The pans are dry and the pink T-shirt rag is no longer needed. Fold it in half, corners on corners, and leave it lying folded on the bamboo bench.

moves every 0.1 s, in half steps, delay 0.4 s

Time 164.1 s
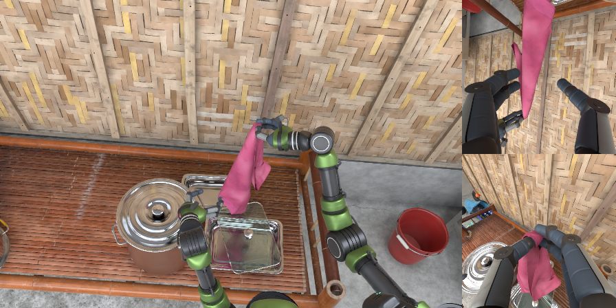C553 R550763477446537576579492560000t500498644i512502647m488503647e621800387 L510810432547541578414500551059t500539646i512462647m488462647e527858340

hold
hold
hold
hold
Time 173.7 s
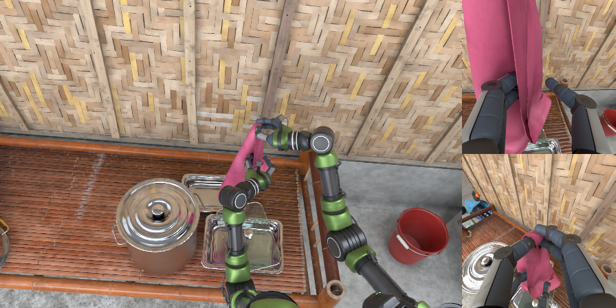C553 R550764477446537576579492560000t500498644i512502647m488503647e621800387 L555802471517523596599500483017t500517646i512484646m488484647e540851360

Lt500495500i500505500m500506500
Lt500495500i500505500m500506500
Lt500495500i500505500m500506500
Lt500494500i500505500m500506500
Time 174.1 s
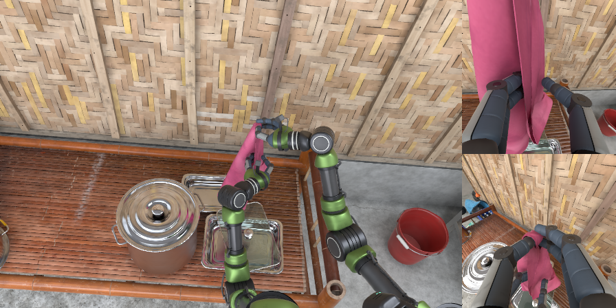C553 R550763477446537576579492560000t500498644i512502647m488503647e621800387 L555802471517523596599500483003t500511646i512490647m488490647e539851360

Lt500493499i500506499m500506499
Lt500491496i500507497m500508496
Lt500480489i500516492m500518491
Lt500471481i500524487m500525486
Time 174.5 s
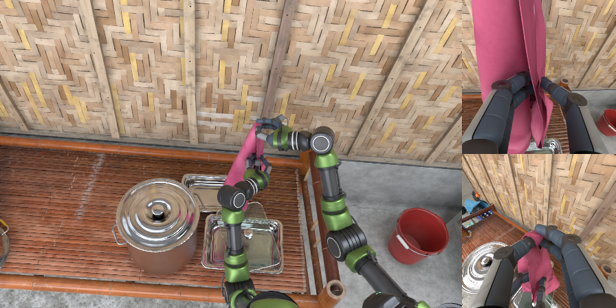C553 R550764477446537576579492560000t500498644i512502647m488503647e621800387 L555802471517523596599500483000t500508647i512493647m488494648e539851360

Lt500469479i500526486m500527485
hold
hold
hold
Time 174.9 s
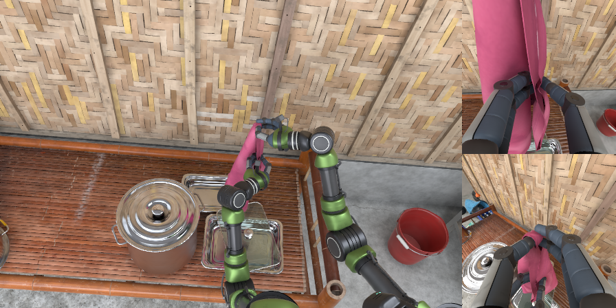C553 R550764477446537576579492560000t500498644i512502647m488503647e621800387 L555802471517523596599500483000t500506646i512494647m488496648e539851360

hold
hold
hold
hold
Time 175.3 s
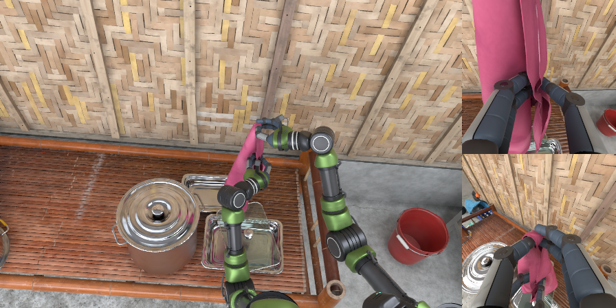C553 R550764477446537576579492560000t500498644i512502647m488503647e621800387 L555802471517523596599500483000t500505646i512495647m488496648e539851360

hold
hold
hold
hold
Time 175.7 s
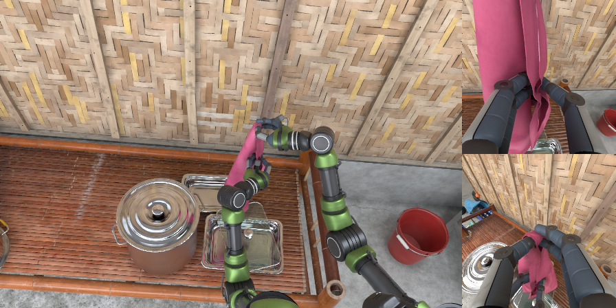C553 R550764477446537576579492560000t500498644i512502647m488503647e621800387 L555802471517523596599500483000t500505646i512495647m488496648e539851360

hold
hold
hold
R527496494497502506500 L503492498500498500500
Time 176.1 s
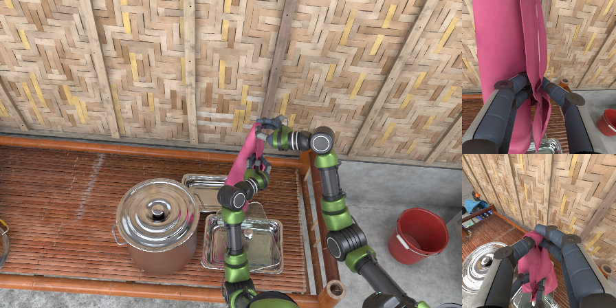C553 R550764477446537576579492560000t500498644i512502647m488503647e621800387 L555802471517523596599500483000t500505646i512495647m488496648e539851360

R553492493494506513500 L505486497
R585492491490510519500 L510478497500496500500
R601492488489510525500 L511472496500496500500
R612498487486512529500 L514466497500494500500
R617504486486512531500 L514462497500494500500
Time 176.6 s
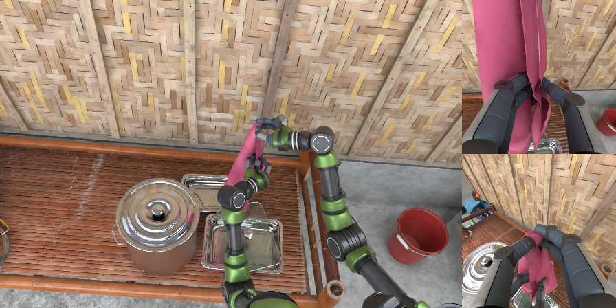C553 R552763477446537576580494560000t500498644i512502647m488503647e623802388 L555802471516523596599500483000t500505646i512495647m488496648e539851361

R614516486487512533500 L517460497500492500500
R611530485488510532500 L517456497500492500500
R602546481488510532500 L521454497500490500500
R595560476490510531500 L523450496503490501500
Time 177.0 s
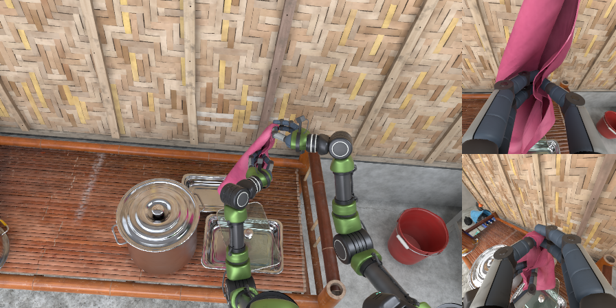C553 R572763475446534577584513553000t500498644i512502647m488503647e633811387 L557797471513523596599500487000t500505646i512495647m488496648e540849363

R579572464492510530500 L527448494503488501500
R562582455494508529500 L527446494500488500500
R533590449497506527500 L528446496500486500500
R510594448501504522500 L526450497500486500500
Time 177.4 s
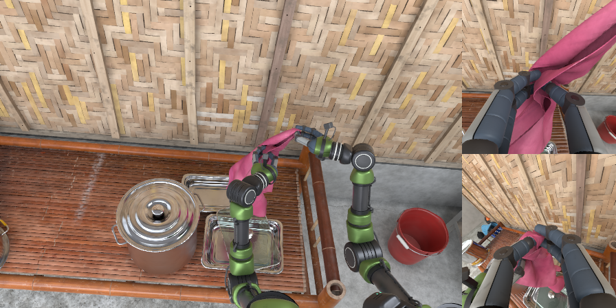C553 R588768473445530578583530547000t500498644i512502647m488503647e645825382 L559790471508523597600500491000t500505646i512495647m488496648e543846368

R485584458504502516500 L523460496500488500500
R474568466504502511500 L516468496500492500500
R476542479504502507500
R487520489 L503490498
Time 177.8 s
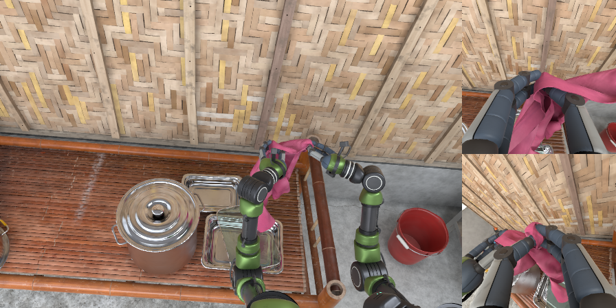C553 R597783466444523579578545542000t500498644i512502647m488503647e651842368 L563781470501523597600500499000t500505646i512495647m488497648e547842373

L502496499502498499500
hold
hold
L501498497500500500500
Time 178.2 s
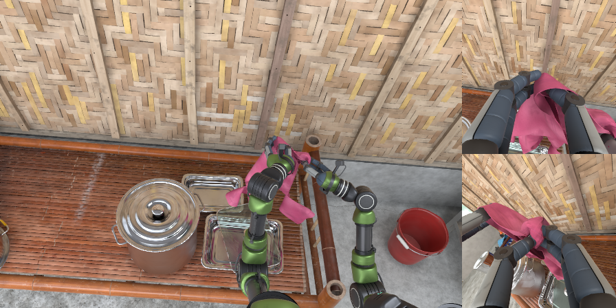C553 R594794461443518581576549543000t500498644i512502647m488503648e650849358 L566777470497523597600500503000t500505646i512495647m488497648e549840375

hold
hold
hold
R499498498
